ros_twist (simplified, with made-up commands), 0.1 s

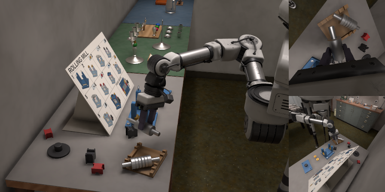R 631 3 109, 8 29 -95, 27 92 30, 38. Base. Camera 227 910 788, 36 -79 -49, -91 -42 1

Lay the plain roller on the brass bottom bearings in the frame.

twist: {linear: {x: 0.102, y: -0.146, z: 0.122}, angular: {x: -0.01, y: 0.05, z: -0.73}}
gripper: {position: 0.000}
cmd_vel: {linear: {x: 0.000, y: 0.000}, angular: {z: 0.00}}
